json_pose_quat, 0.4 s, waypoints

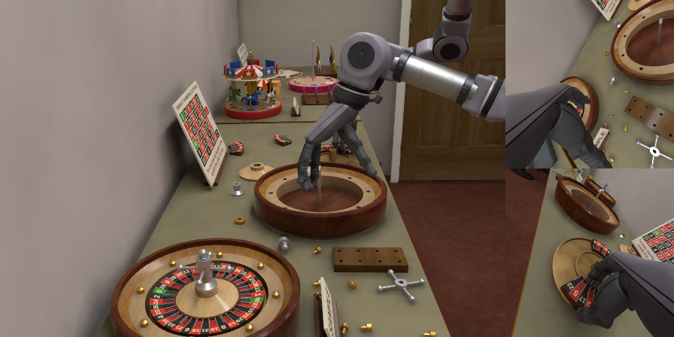R 349 -383 28, -1 -6 -100, 36 93 -6, 41, tips 15 17 124, 23 73 125, 5 73 125, -12 42 56, -28 40 51. L 240 333 230, -32 21 -93, -94 4 33, 96, tips 15 12 123, 26 -105 124, 5 -106 125, -16 -106 122, -40 -102 103. Base. Camera 95 1158 592, 33 -86 -38, -94 -34 -5
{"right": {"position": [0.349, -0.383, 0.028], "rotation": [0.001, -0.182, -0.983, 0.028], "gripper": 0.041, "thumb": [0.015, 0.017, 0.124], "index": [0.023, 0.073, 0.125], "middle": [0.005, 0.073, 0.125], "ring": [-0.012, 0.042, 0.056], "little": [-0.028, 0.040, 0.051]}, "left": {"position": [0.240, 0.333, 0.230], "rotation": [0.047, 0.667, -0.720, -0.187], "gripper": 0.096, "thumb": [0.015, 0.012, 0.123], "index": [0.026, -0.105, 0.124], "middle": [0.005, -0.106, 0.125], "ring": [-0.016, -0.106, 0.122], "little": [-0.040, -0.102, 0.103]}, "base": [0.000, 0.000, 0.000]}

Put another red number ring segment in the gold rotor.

{"right": {"position": [0.349, -0.383, 0.027], "gripper": 0.040, "thumb": [0.015, 0.016, 0.124], "index": [0.023, 0.074, 0.125], "middle": [0.005, 0.075, 0.125], "little": [-0.027, 0.039, 0.051]}}
